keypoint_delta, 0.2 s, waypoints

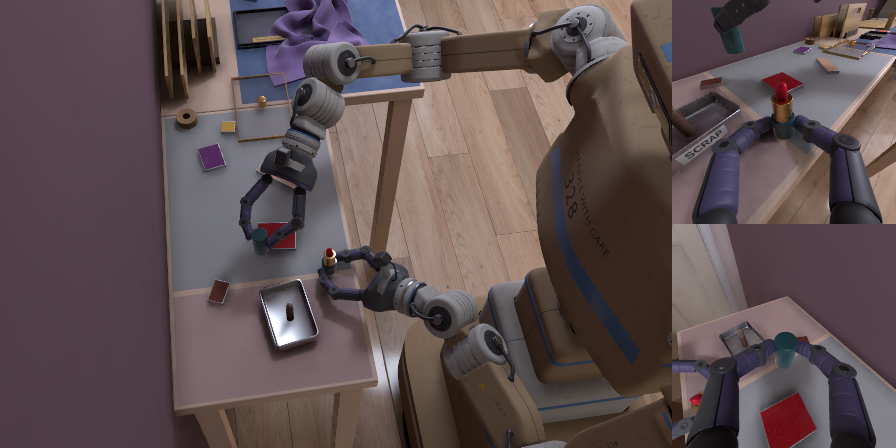R -92 997 595, -37 45 -81, -91 0 42, 19, tips 0 -17 146, 0 19 146. L 23 1086 591, -77 34 53, 57 0 82, 20, tips 0 18 145, 0 -19 146. Base. Camera 1103, 2 85 53, 100 -3 0

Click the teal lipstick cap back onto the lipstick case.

R540480500487500506513500494t500513495i500481492 L501500500491500487507500511t500491496i500516494 B500500500
